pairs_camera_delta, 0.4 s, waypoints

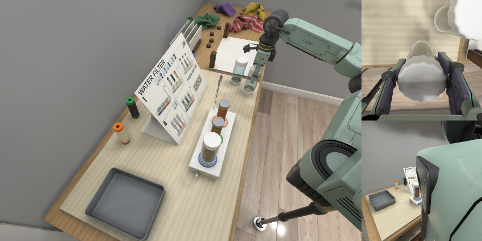R 352 -214 832, 2 59 81, 42 -74 53, 57. Base. Camera 685, -2 -59 -81

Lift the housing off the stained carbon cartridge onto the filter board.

position x=+1 y=+7 z=+11 rotation rx=+0.1 ry=+0.8 rz=+1.1 grip=-9 | base forward=+0 left=+0 turn_left=+0.0
